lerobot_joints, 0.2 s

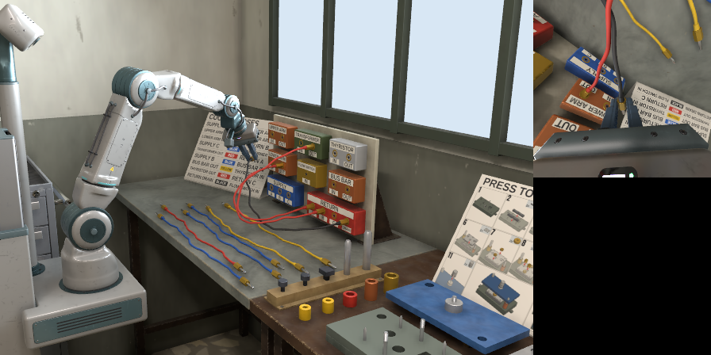R joints -1 19 19 92 -6 36 -27, 655 176 192, 53 20 -82, -66 71 -25, 15. Torso joints 379. Base. Camera -266 -1459 611, 50 83 -25, 86 -51 0
{"j1.pos": -0.6, "j2.pos": 18.6, "j3.pos": 18.7, "j4.pos": 92.2, "j5.pos": -5.7, "j6.pos": 35.5, "j7.pos": -27.1, "grip.pos": 13, "t1.pos": 379.2, "forward.pos": 0.0, "left.pos": 0.0, "turn_left.pos": 0.0}

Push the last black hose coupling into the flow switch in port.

{"j1.pos": -6.8, "j2.pos": 17.3, "j3.pos": 11.5, "j4.pos": 90.9, "j5.pos": -14.5, "j6.pos": 37.4, "j7.pos": -13.6, "grip.pos": 0, "t1.pos": 379.2, "forward.pos": 0.0, "left.pos": 0.0, "turn_left.pos": 0.0}
